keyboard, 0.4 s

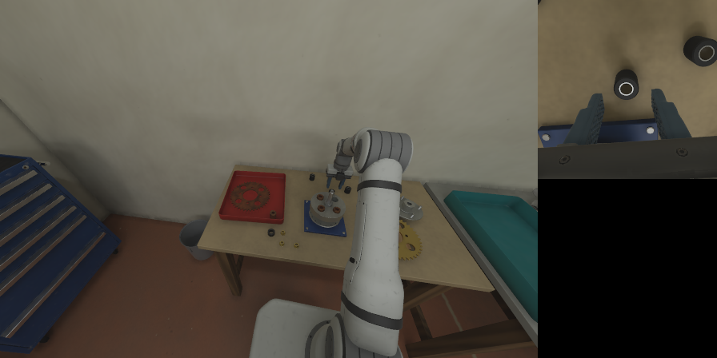R 330 634 651, 0 100 0, 99 0 -15, 48. Base. Head 10 42. Camera 703, 0 67 74, 100 0 0

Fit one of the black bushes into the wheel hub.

> a1 f23
